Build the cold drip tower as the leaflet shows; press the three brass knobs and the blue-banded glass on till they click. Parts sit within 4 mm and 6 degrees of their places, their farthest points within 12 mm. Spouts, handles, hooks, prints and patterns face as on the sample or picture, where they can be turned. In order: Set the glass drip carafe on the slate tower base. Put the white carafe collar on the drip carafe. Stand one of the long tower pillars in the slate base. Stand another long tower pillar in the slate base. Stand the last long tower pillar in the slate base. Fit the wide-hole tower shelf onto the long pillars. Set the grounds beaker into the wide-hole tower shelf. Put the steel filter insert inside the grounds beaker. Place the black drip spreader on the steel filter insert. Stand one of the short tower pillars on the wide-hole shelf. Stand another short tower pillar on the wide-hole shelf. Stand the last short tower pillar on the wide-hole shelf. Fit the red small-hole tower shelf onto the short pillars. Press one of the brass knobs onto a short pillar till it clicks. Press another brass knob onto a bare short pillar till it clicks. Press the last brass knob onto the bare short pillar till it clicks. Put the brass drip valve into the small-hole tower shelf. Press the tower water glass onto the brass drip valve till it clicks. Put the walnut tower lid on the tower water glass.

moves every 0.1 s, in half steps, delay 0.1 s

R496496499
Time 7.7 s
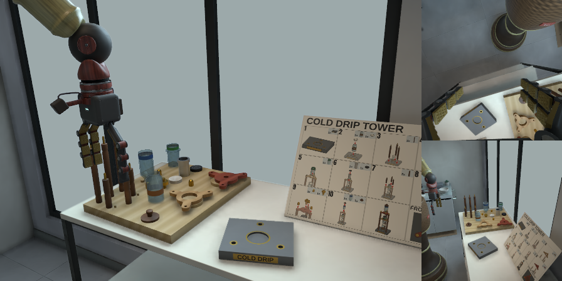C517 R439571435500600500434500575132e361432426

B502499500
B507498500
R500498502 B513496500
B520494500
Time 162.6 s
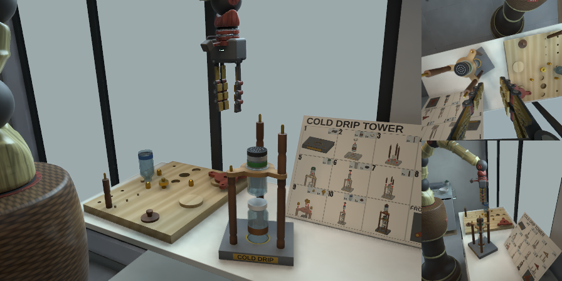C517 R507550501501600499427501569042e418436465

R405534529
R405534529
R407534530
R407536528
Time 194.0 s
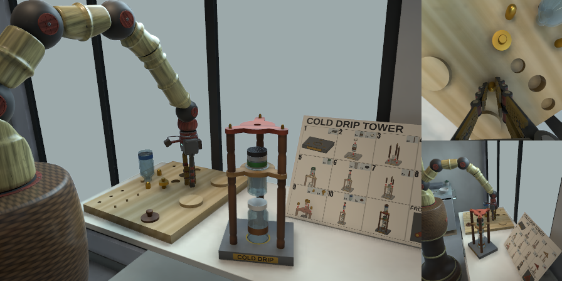C517 R477636570500600500471500596017e432487517

R499494498
R500490498
R501476496
R501460494
R505442487
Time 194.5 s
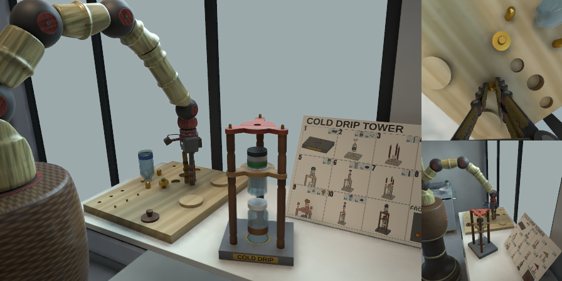C517 R477632570500600500471500596017e431484516

R509426479
R515414471
R519408463
R525408454
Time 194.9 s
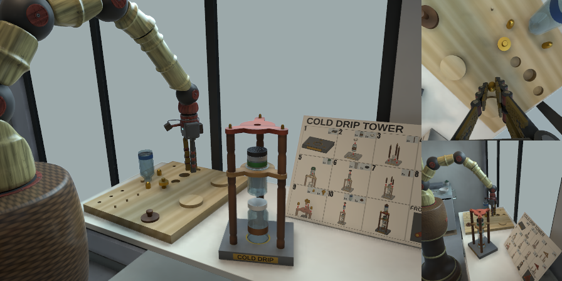C517 R481612563500600501471499596017e429471508

R528408449
R531412444
R535416438
R538418435
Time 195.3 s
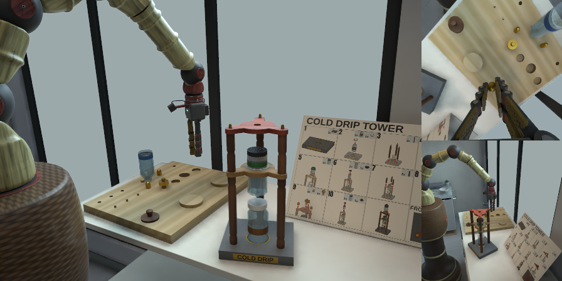C517 R487596552500600501471499596017e427459497

R538420435
R539424431
R541428429
R541428427
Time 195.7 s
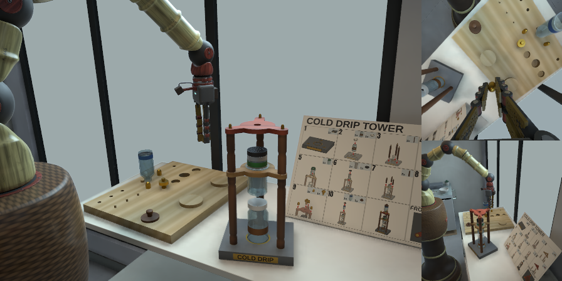C517 R495580538500600501471499596017e426450486

R542432425
R542434424
R544436424
R545438422
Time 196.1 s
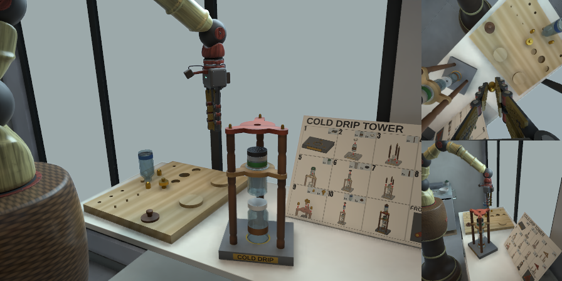C517 R505566522500600501471499596017e425444476

R545440420
R545444420
R547446421
R549448419
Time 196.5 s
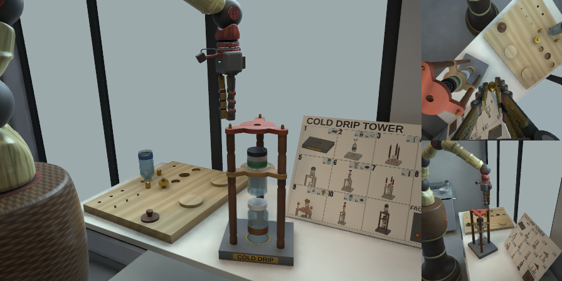C517 R516552502500600501471499596017e426441467

R548452417
R548458417
R548460417
R548466415
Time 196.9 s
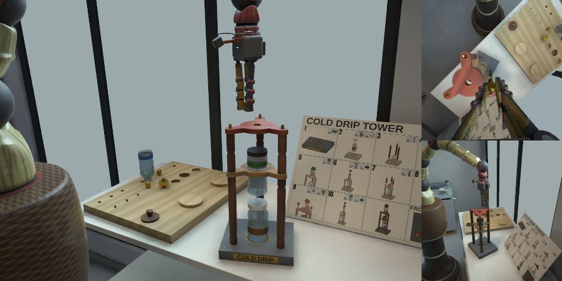C517 R526545486499600501471499596017e430441460

R550472415
R548482419
R544492426
R535502438
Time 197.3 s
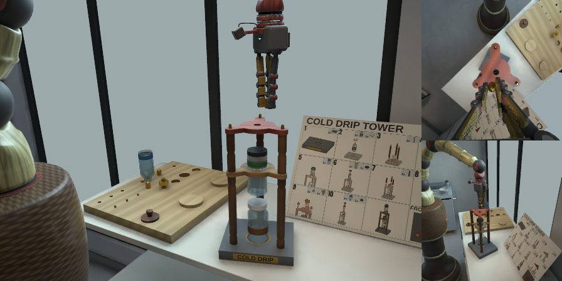C517 R537541468499600501471499596017e437444454

R525512454499498498500
R513516472
R506514485
R499508496
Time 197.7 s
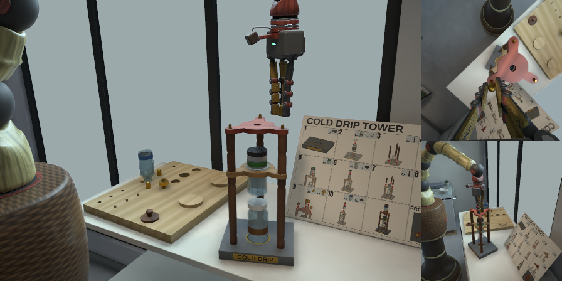C517 R542545460500600500471500596017e440447451

R496504499
hold
hold
hold
hold
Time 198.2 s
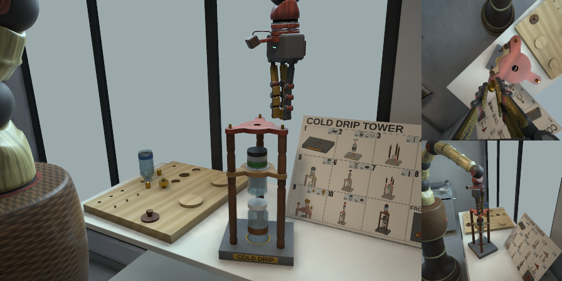C517 R542546460500600500471500596017e441447451

hold
R495496503
R493496504
hold
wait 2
